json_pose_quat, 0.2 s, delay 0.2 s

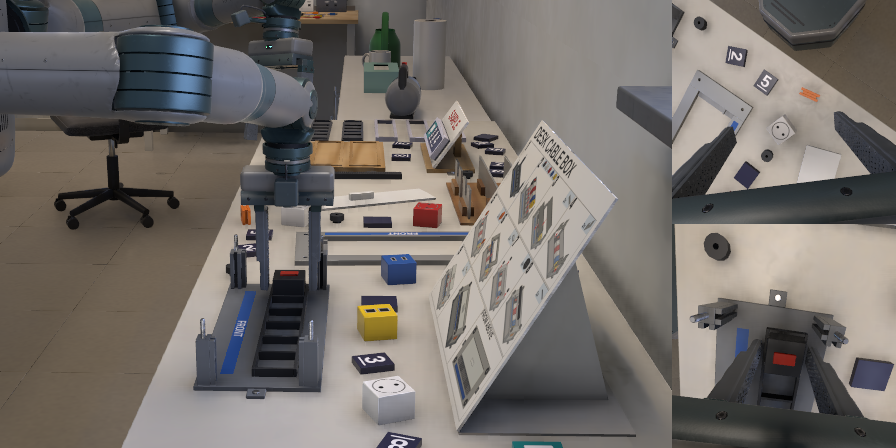R 572 -2 31, 0 0 -100, 99 11 0, 58. L 479 398 163, -3 -24 -97, -76 64 -14, 128. Base. Camera 819 -1407 533, -12 95 -28, 99 13 0
{"right": {"position": [0.572, -0.002, 0.031], "rotation": [0.000, -0.669, -0.743, -0.001], "gripper": 0.058}, "left": {"position": [0.479, 0.398, 0.163], "rotation": [0.064, 0.413, -0.902, 0.105], "gripper": 0.128}, "base": [0.000, 0.000, 0.000]}

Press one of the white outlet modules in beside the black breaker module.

{"right": {"position": [0.573, -0.002, 0.031]}, "left": {"position": [0.501, 0.388, 0.164], "rotation": [0.043, 0.450, -0.890, 0.058]}}
